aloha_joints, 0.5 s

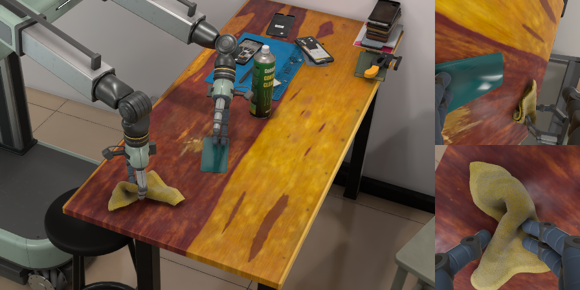R joints 13 82 229 0 -82 -145, 674 -320 35, 0 0 -100, -67 74 0, 36, tips 0 -28 145, 12 25 146, -12 25 146. L joints -6 78 266 51 -63 96, 777 -79 73, 25 -73 -64, 20 -60 77, 126, tips 0 75 145, 12 -75 147, -12 -75 146. Torso joints 614. Camera 1396 -1474 1254, -32 71 -62, 90 43 3
[-0.107, 1.358, 0.266, 0.898, -1.099, 1.683, 1.00, 0.000, 0.075, 0.145, 0.012, -0.075, 0.147, -0.012, -0.075, 0.146, 0.234, 1.424, 0.229, -0.003, -1.423, -2.538, 0.29, 0.000, -0.028, 0.145, 0.012, 0.025, 0.146, -0.012, 0.025, 0.146, 0.614]

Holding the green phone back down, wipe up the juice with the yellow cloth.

[-0.104, 1.346, 0.268, 0.927, -1.097, 1.661, 1.00, 0.000, 0.075, 0.145, 0.012, -0.078, 0.145, -0.012, -0.079, 0.144, 0.234, 1.470, 0.225, -0.003, -1.470, -2.538, 0.93, 0.000, -0.071, 0.146, 0.012, 0.070, 0.146, -0.012, 0.070, 0.146, 0.614]
